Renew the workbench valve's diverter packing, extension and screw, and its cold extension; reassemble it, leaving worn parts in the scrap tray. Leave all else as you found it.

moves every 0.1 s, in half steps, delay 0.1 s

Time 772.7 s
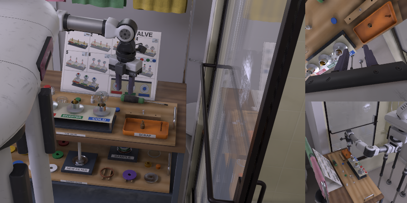C531 R483670551501600500589500454038e392609552

R394486507
R394488507501500502504
R395490509e401504466
R397498508
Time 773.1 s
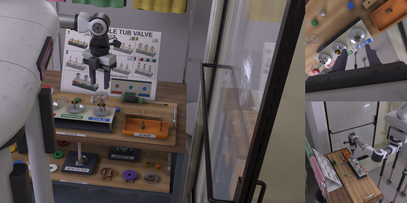C531 R460667553500600500589500454047e369607547

R412526507498500501500
R434550506
R462556503
R485548501500500500503
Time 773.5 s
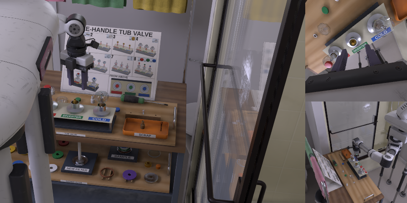C531 R442672555500600500589500454047e352612540

R497526499500500500500
R500508500
hold
hold
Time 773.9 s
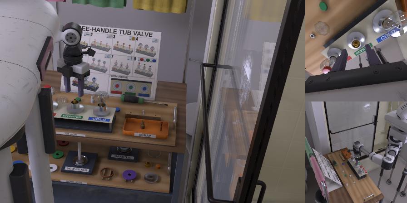C531 R440678555500600500589500454050e350615540

hold
R500518500
R500536500
R500544500
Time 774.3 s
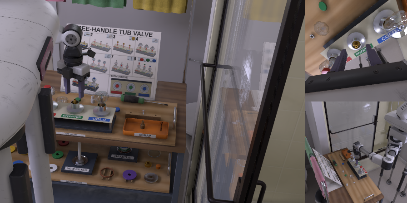C531 R440681555500600500589500454050e350615540

R501544502
R500538500
R500530500
R500518500
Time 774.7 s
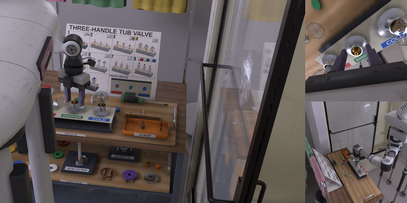C531 R440690555500600500589500454050e350619541

hold
hold
R500498500500500500477
hold
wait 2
